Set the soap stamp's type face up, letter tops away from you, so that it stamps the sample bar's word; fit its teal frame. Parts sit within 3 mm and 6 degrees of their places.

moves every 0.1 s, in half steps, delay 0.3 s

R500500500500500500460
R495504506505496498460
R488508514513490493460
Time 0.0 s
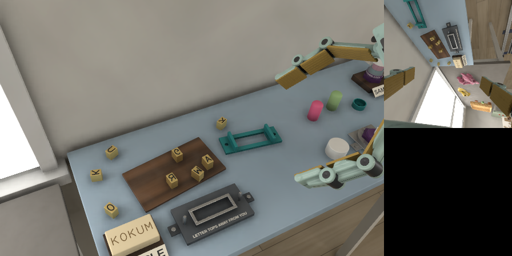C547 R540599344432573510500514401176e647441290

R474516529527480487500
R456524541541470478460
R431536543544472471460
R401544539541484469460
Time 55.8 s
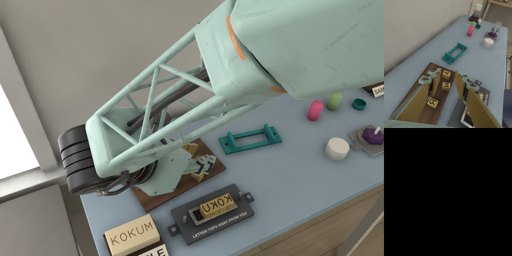C547 R507656375547568556576500435042e547517301

R502544501
R502540501
R500526500
R498510499
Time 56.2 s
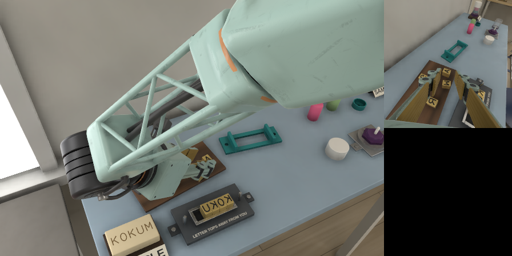C547 R507662375548568555575500434042e546520302

R500504500499500502500
hold
R502500501500500500476
R500500500500500500500
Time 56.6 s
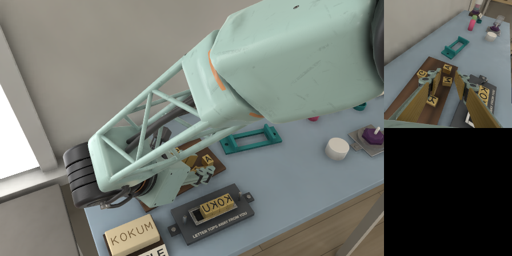C547 R507666375548568555575500434042e544524302

hold
hold
hold
hold
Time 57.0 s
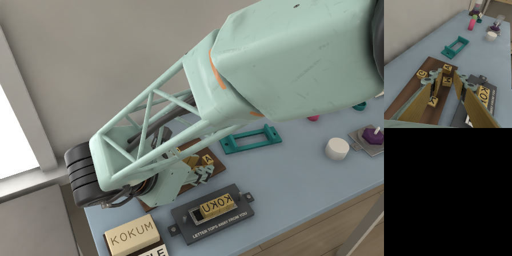C547 R507666375548568555575500434028e544524303

hold
R500500500500500500490
hold
hold
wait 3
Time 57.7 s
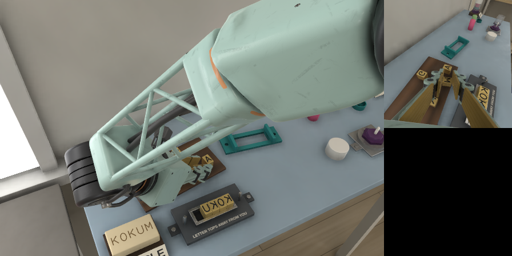C547 R507666375548568555575500434025e544524303

R500486500
R499472497501498498500
R497456492507484495500
R496452487514466489500
R495460479522448484500
R495474475522438480500
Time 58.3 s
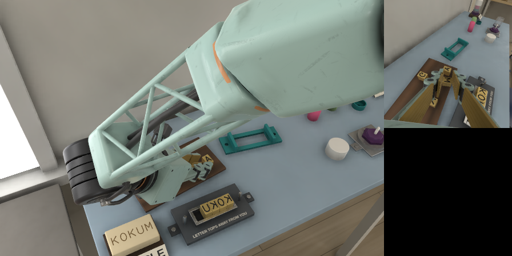C547 R507663375548568556576500435025e545522302

R496486473518434478500
R496488473513434480500
R499492475507436483500
R500494478501438485500
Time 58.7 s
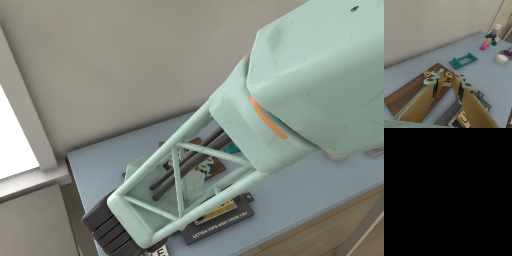C547 R506656371529554579595497467025e547513291

R500496482497442487500
R499496484495446488500
R501496485491450491500
R503496486488452492500
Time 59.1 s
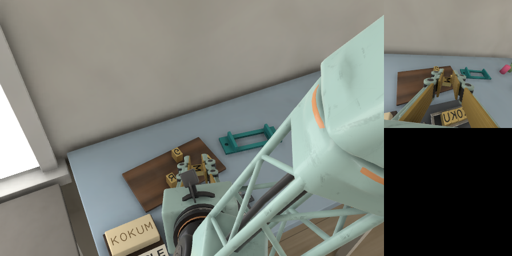C547 R506654367495548588598486513025e550505284

R503498486486452493500
R503498486485454494500
R503498486486456497500
R501496489485458499500
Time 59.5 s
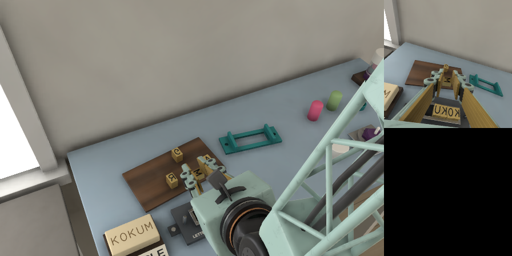C547 R506654363468553579586482547025e559495288

R500498491485458499500
R500498491487460500500
R498498490488460501500
R498498490488460501500
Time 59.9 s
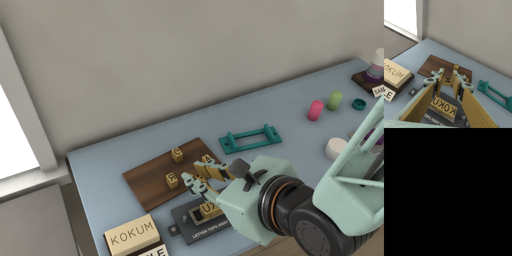C547 R507654360449560561568485572025e569487299

R500498491488458501500
R501498489490458502500
R501500489491458500500
R501500489493458501500
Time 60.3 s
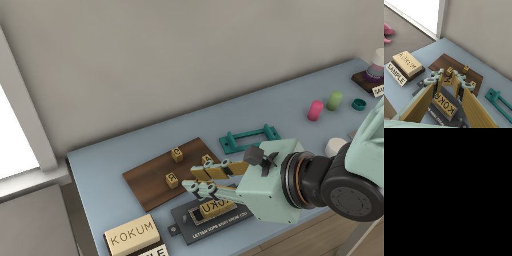C547 R507653357435564541546491588025e578483310

R500500491495456502500
R498500490496456503500
R498500490497454501500
R498502490499454502500
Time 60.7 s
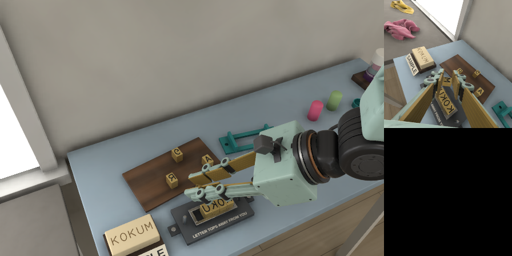C547 R507654353427566518520495598025e587482322

R499506488502452501500
R499506488504454500500
R497506492504460500500
R497506494504466500500
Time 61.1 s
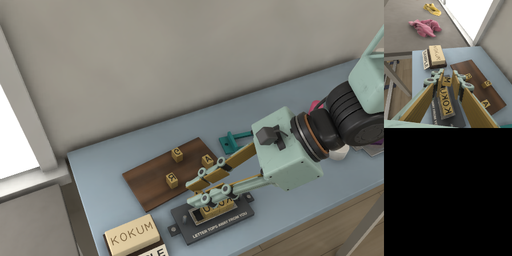C547 R507655350426567494488495599025e593484333

R497510496504474500500
R499510497504484500500
hold
hold
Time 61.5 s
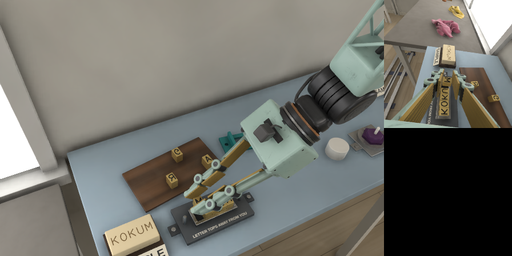C547 R507656347430568476461492592025e595487340

R500498500500500500500
hold
hold
R498506499
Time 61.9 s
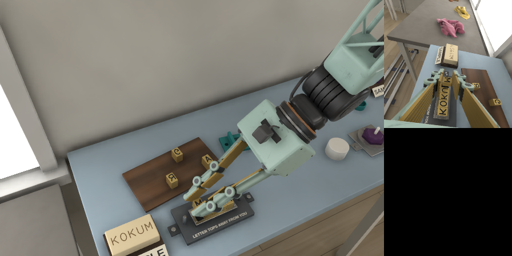C547 R507657347431568474457491590025e594489341

R498512499
R498516499
R502514501
R504514502
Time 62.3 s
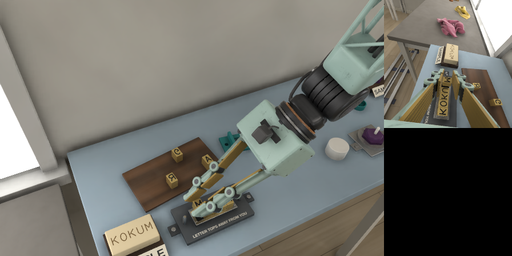C547 R507658347431568474457491590025e594489341

R505514503
R504514502
R502510501
R501506498
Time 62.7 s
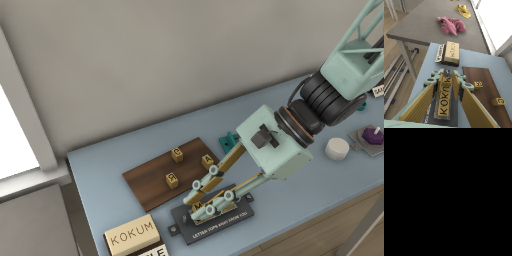C547 R508661347431568474457491590025e593492343

R505504496
R502508496496500498500
R499510502493500496500
R498512504489500494500
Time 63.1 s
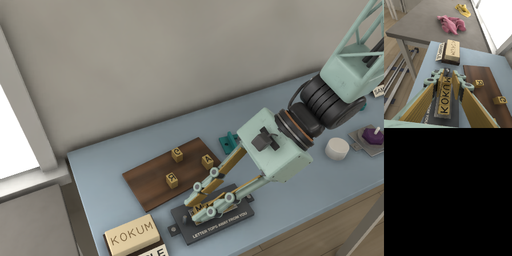C547 R508663347431568474457491590025e592493344

R495510504488502496500
R498506504
hold
hold
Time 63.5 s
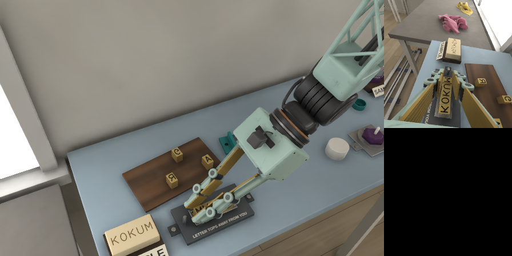C547 R508665347433568470457498590025e591495346

hold
R498500499500498500517
hold
R499500502500500500500
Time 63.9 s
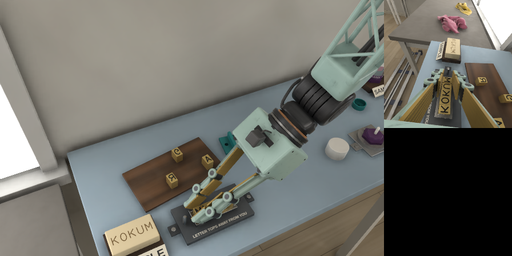C547 R508665348433568469457500590025e591497347

R500498500
R500486500
R503474504500504500500
R513462518496518500500
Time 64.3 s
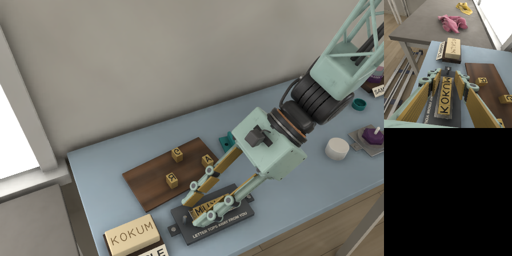C547 R508666348434568468457500590042e591497347

R526460536493534501540
R536470552491548500540
R540486561491556500540
R538498562494558499540
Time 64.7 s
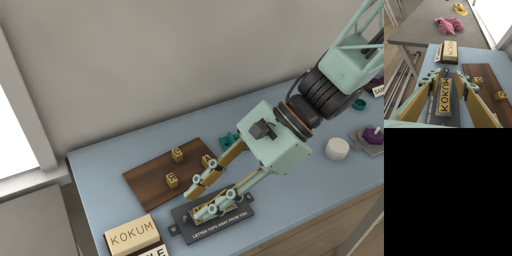C547 R509660350431567473464502593042e594493345

R539500563499556497540
R539500563500554496540
R537502564503552495540
R535500563505550494500
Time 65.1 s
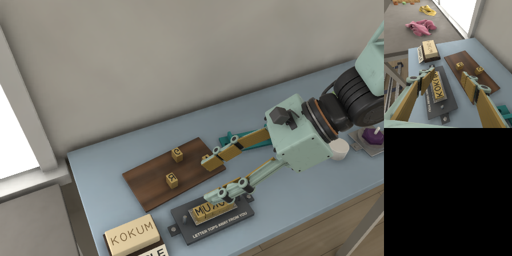C547 R517657362425566496501507600088e600487344

R536500561506550492500
R535500563506550492500
R535502563506550492500
R534500565507550495500
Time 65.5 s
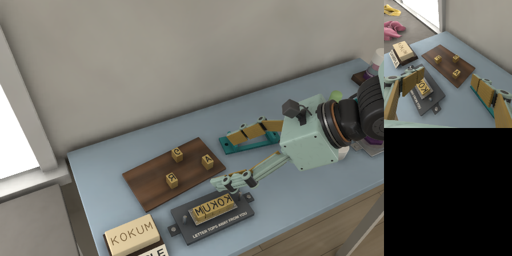C547 R525657375430568522536506593135e600484340

R534500565507550495500
R533502567507552495500
R530502563507552495500
R530504563505552494500
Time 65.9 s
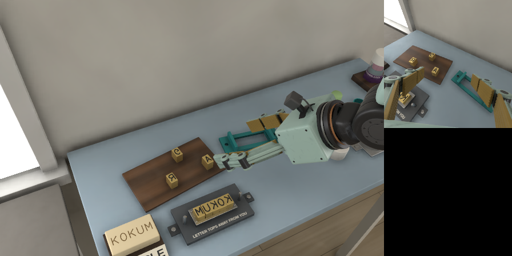C547 R532657388443569545564503577135e597482335

R529504562505550496500
R525508556504544500500
R520512544504536500500
R514516530503526499500
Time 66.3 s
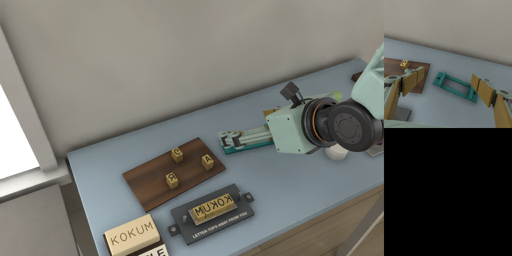C547 R539657401463569562586500551135e592483331

R505516516503516499500
R501512507503508499500
R499506502
hold
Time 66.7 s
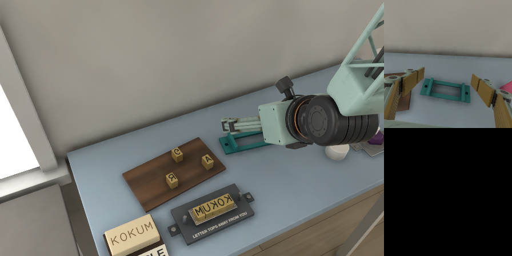C547 R543659409477569569595501531135e588487331

hold
R499508502
R500520500
R502536501
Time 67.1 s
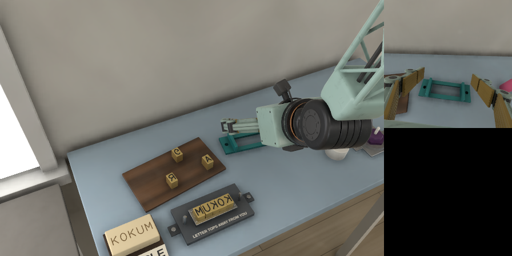C547 R543661410479568570596500529135e586489331

R502546501
R500540500
R500526500
R501510498
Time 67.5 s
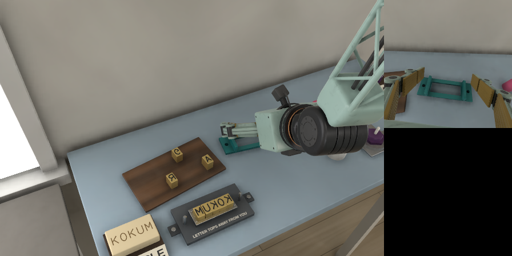C547 R543666410479568570596500529135e584492333

hold
hold
R500500500500502500473
hold
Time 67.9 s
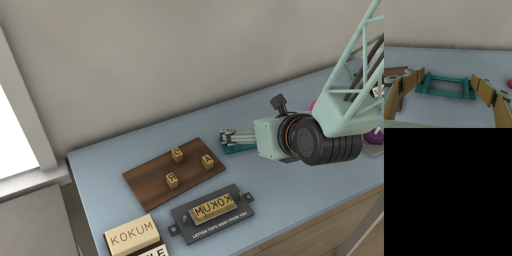C547 R543670410479568570596500529135e580497335

hold
hold
hold
hold
hold
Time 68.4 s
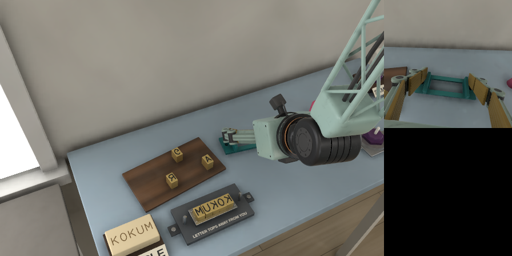C547 R543670410480568570596500528116e580497335

R500500500500500500490
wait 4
R500488500
R498470499
R494442490498498499500
R486426475
R470436441498496499500
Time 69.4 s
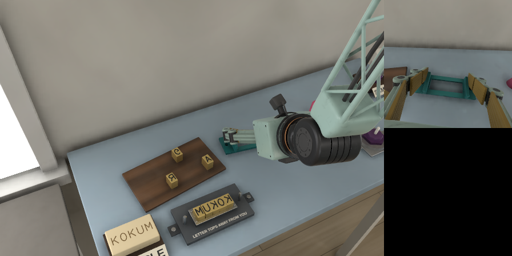C547 R543670410479568571596500528116e580497335

R452460410498494499500
R443486394501492498500
R443496389501492498500
R443502389500490500500
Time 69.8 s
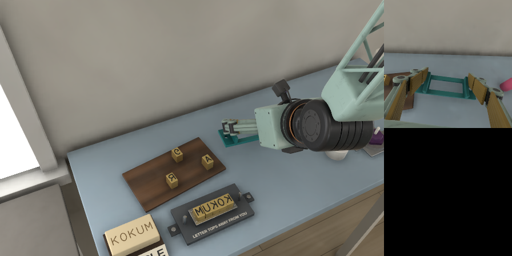C547 R540657404478569569595500530116e586486326

R440502390499490502500
R442500391499490502500
R445502397497490501500
R454504411497490501500
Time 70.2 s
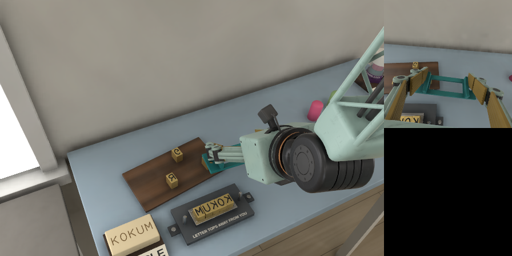C547 R529655382475568569594499535116e578484310

R463508429497492501500
R477512454499494502500
R488514476
R494510490
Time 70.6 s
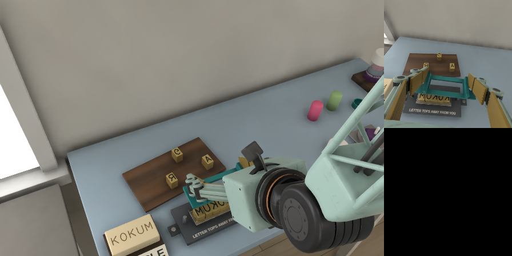C547 R518655361470568567591500541116e571484295

hold
hold
hold
R502504501
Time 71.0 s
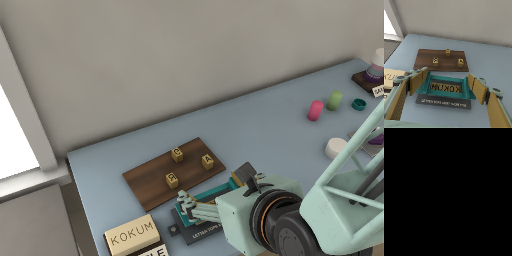C547 R514658354468568566590500543116e568486290

R500508500
R500510500
R500510500
R500510500
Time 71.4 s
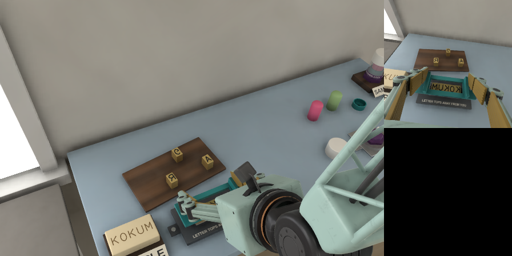C547 R514658354468568566590500543116e568486291

R500512500
R500512500
R500512500
R500514500
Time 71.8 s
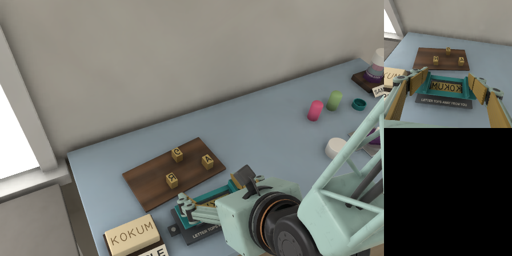C547 R514660354468568566590500543116e566488291

R500512500
R500510500
R500508500
hold
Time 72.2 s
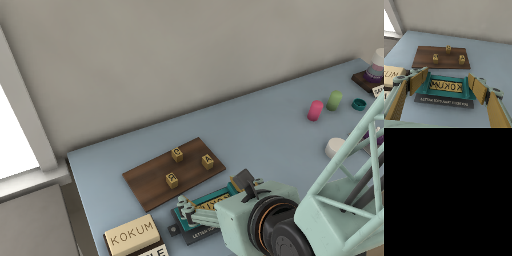C547 R514663354468568566590500543116e564490292

R500502500500500500500
hold
hold
R500500500
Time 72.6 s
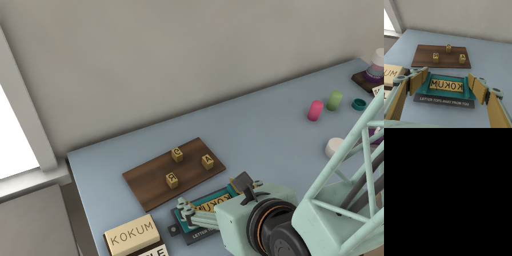C547 R514664354468568566590500543116e563491292

hold
hold
hold
R500500500500500500519
R500502500
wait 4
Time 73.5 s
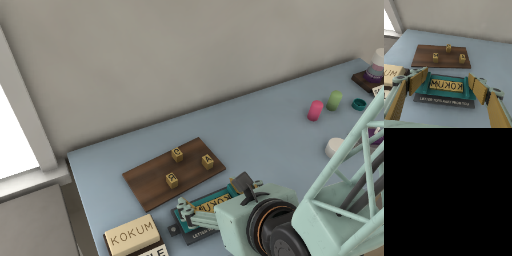C547 R514664354468568566590500543122e563491292

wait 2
R500496500
R500484500
R500468500
R500444500
R500424500
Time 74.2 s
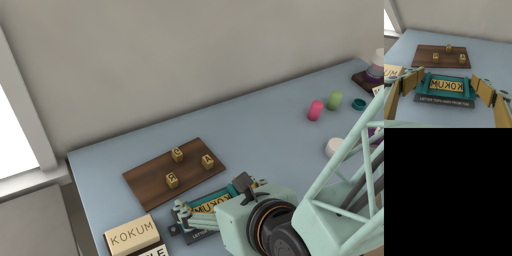C547 R514664354468568566590500543135e563491292

R502408501
R500408500
R500420500
R500438500
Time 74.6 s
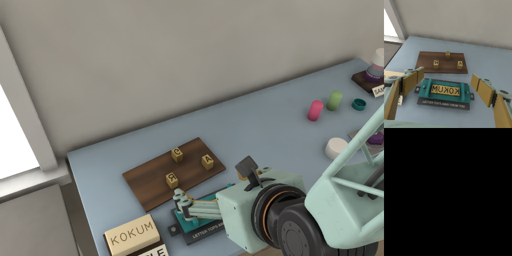C547 R514652354468568566590500543135e570483289

R499460502
R499478502
R500492500
hold
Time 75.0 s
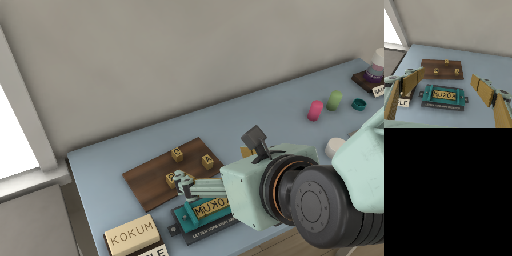C547 R514636354468568566590500543135e583470286

hold
hold
hold
hold
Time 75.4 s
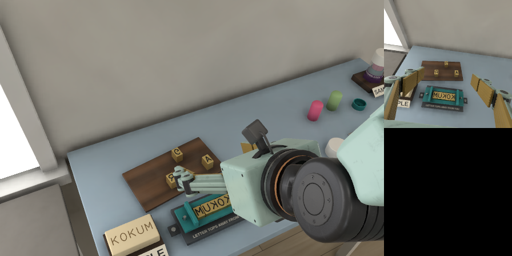C547 R514635354468568566590500543135e586468285

hold
hold
hold
hold
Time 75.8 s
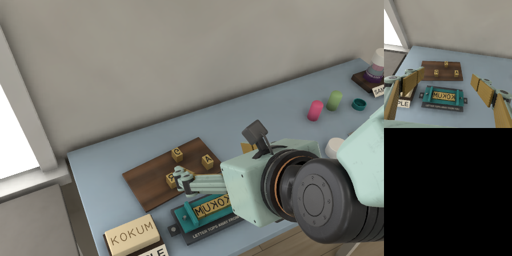C547 R514635354468568566590500543135e585469285

hold
hold
hold
hold
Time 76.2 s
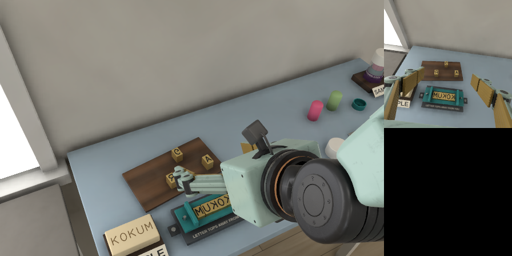C547 R514635354468568566590500543135e585469285

done
